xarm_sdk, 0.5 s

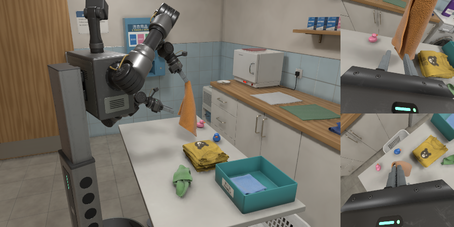R 544 -57 1190, 41 -37 -83, -70 -72 -3, 3. L 478 5 1004, 82 -38 -43, -42 -91 1, 35. Base. Camera -433 -1229 1533, 56 76 -34, 80 -60 -2
right.set_servo_cartesian([543.7, -56.6, 1189.7, -177.9, -33.4, -45.4])
right.set_gripper_position(20)
left.set_servo_cartesian([477.6, 4.8, 1004.1, 179.3, -64.6, -24.3])
left.set_gripper_position(269)
base.move(0.0, 0.0, 0.0)

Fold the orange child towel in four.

right.set_servo_cartesian([543.4, -55.7, 1189.8, -177.9, -33.4, -45.5])
right.set_gripper_position(0)
left.set_servo_cartesian([483.4, 2.0, 1002.8, 179.8, -65.0, -22.9])
